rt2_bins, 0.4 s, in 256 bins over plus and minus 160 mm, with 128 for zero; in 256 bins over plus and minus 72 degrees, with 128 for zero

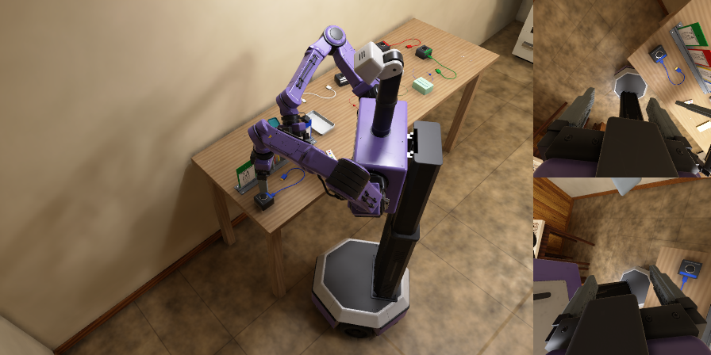R 341 29 353, -20 63 -75, 91 -16 -38, 94. L 411 181 402, 0 0 -100, 0 -100 0, 94. Base. Camera 149 1069 1523, 18 -61 -77, -98 -20 -7

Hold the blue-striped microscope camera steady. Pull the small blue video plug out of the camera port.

0 149 89 99 95 123 113 0 128 128 128 128 128 128 0 128 128 128
